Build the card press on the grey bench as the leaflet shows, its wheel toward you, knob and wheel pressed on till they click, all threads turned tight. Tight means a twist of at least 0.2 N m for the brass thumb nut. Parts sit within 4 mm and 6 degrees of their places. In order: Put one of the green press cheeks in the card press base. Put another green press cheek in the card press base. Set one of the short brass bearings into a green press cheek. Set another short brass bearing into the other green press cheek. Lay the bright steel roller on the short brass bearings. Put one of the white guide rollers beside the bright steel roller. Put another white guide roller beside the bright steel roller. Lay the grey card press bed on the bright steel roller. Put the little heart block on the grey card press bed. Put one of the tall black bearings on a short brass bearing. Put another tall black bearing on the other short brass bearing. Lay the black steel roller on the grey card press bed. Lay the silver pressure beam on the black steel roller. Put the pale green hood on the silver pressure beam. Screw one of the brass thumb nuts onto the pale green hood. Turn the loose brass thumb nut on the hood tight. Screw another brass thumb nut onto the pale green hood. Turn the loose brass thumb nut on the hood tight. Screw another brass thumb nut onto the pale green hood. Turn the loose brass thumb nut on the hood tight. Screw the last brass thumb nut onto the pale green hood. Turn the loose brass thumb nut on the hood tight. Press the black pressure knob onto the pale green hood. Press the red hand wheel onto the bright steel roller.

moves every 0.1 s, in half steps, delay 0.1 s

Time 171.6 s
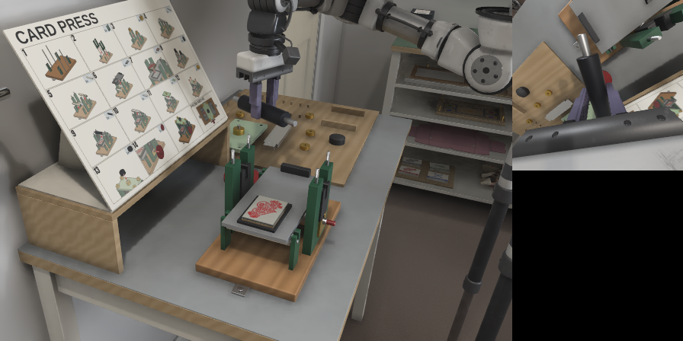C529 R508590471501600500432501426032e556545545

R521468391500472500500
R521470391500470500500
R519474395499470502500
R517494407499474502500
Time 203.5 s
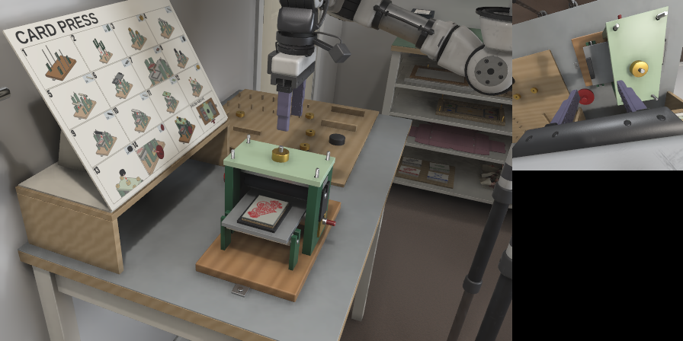C529 R521588460500600500464500407059e556545546

R523548599
R523546599500498500493
R524546597
R524546597500498500497
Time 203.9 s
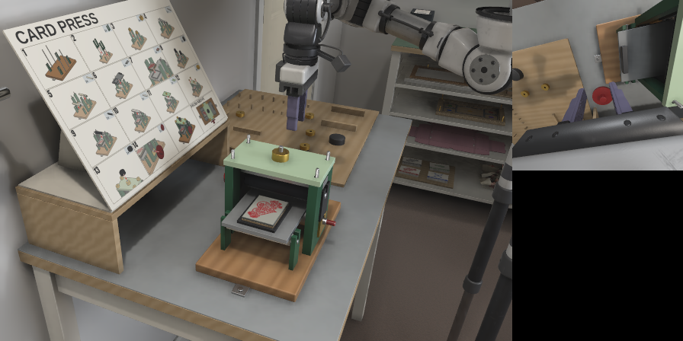C529 R525598481500600500466500406042e570552563

R524548597501496498500
R524548597
R524546597e585540554
R524546597500498500500
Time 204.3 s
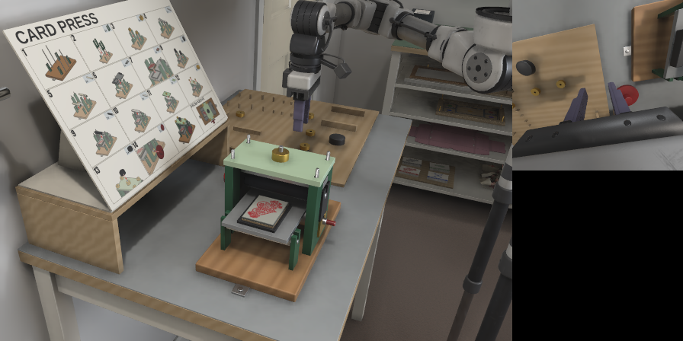C529 R530608501500600500468500405039e587560576

R524546597500496500500
R522550590
R518556572503498499500
R512548546
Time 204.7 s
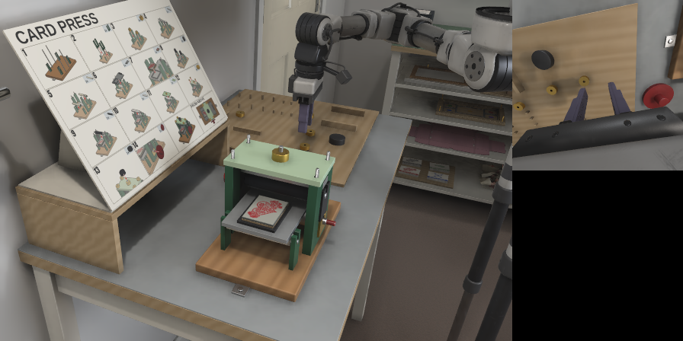C529 R535618521500600499469499405039e603567583

R506524521
hold
hold
hold
